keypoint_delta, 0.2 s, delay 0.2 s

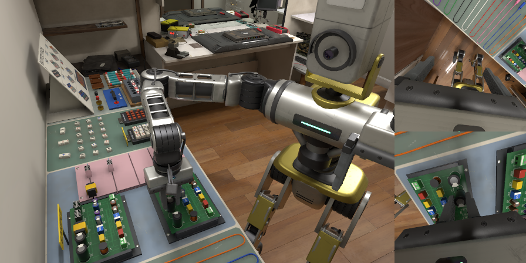R -70 578 505, 0 100 0, -92 0 -40, 23. L 265 313 274, 0 100 0, -75 0 66, 110. Base. Camera 639, 0 57 82, 100 0 0

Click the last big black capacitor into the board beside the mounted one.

R505510497479499491522499510 L500500500 B500500500
